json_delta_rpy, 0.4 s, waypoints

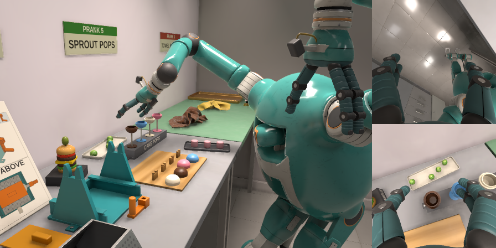R 550 -330 1017, 45 -54 -71, -82 -57 -7, 97, tips 0 -59 146, 12 56 147, -12 55 147. L 345 398 1166, 0 0 -100, 0 -100 0, 126, tips 0 75 145, 12 -74 147, -12 -74 147. Base. Camera 758 812 1283, -35 -90 -26, -94 35 3

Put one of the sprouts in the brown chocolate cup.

{"right": {"position": {"x": 31.1, "y": -48.2, "z": -18.9}, "rotation": {"roll": 14.3, "pitch": 9.8, "yaw": -1.6}, "grip": 0.56, "thumb": {"thumb_x": 0.0, "thumb_y": 10.6, "thumb_z": 0.0}, "index": {"index_x": 0.0, "index_y": -17.4, "index_z": -0.1}, "middle": {"middle_x": 0.0, "middle_y": -18.1, "middle_z": 0.0}}, "left": {"position": {"x": 0.0, "y": -0.2, "z": 0.1}}, "base": {"forward": -0.1, "left": -0.1, "turn_left": 0.0}}
